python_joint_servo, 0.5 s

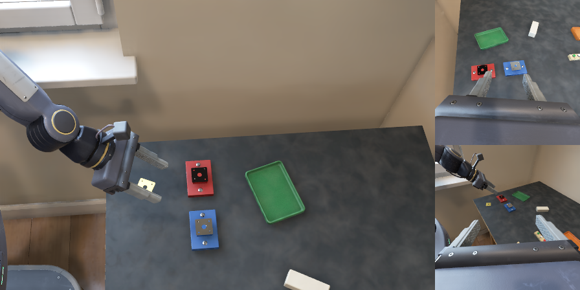R joints 6 -9 -10 121 54 60 63, 387 -162 284, 44 80 -40, 89 -43 13, 110. L joints 33 13 40 128 67 -18 91, 492 194 146, 74 -12 -66, -16 -99 0, 61. Torso joints 426. Camera 558 -239 1056, 5 49 -87, 100 -3 4
right.servo_j([0.110, -0.149, -0.173, 2.115, 0.936, 1.054, 1.107])
right.gripper.move(0.110)
left.servo_j([0.572, 0.228, 0.695, 2.240, 1.165, -0.319, 1.593])
left.gripper.move(0.061)
torso.move(0.426)

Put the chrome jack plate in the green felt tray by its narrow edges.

right.servo_j([0.110, -0.151, -0.173, 2.116, 0.935, 1.056, 1.108])
left.servo_j([0.321, 0.678, 0.677, 2.066, 1.026, -0.833, 1.844])
